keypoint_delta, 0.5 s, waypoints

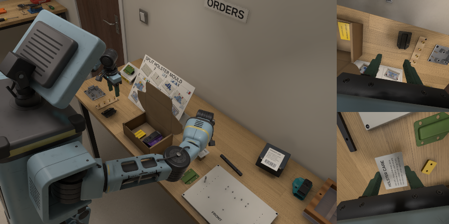R 184 970 786, 1 100 0, -80 1 -59, 57. L -267 850 1071, 0 100 0, -67 0 74, 54. Base. Camera 1881, 2 68 73, 100 -3 0

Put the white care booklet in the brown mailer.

R429431459507500479495500520 L500500500499500500499500500 B500500500
